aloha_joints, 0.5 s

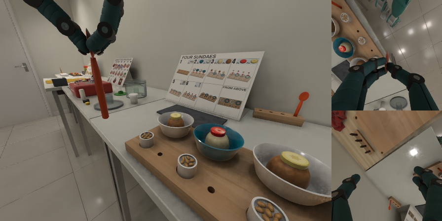R joints 62 135 -38 114 -62 89 70, 271 -503 346, 20 -17 -97, -47 85 -24, 112, tips 0 -65 145, 12 64 147, -12 63 147. L joints 115 77 -81 127 -63 86 -165, 324 176 248, 2 -2 -100, -52 86 -3, 0, tips 0 6 145, 12 -8 146, -12 -5 146. Torso joints 487. Base. Head 19 22. Camera 195 30 222, 88 31 -37, 33 -94 0
[2.000, 1.336, -1.412, 2.219, -1.101, 1.495, -2.881, 0.00, 0.000, 0.006, 0.145, 0.012, -0.008, 0.146, -0.012, -0.005, 0.146, 1.074, 2.351, -0.657, 1.986, -1.081, 1.561, 1.229, 0.89, 0.000, -0.065, 0.145, 0.012, 0.064, 0.147, -0.012, 0.063, 0.147, 0.487, 0.000, 0.000, 0.000, 0.336, 0.384]

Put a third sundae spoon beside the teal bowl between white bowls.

[1.999, 1.336, -1.413, 2.216, -1.101, 1.496, -2.884, 0.00, 0.000, -0.010, 0.137, 0.012, 0.005, 0.140, -0.012, 0.012, 0.137, 1.075, 2.351, -0.656, 1.988, -1.081, 1.560, 1.231, 0.89, 0.000, -0.065, 0.145, 0.012, 0.064, 0.147, -0.012, 0.064, 0.147, 0.487, 0.006, -0.047, 0.273, 0.335, 0.384]
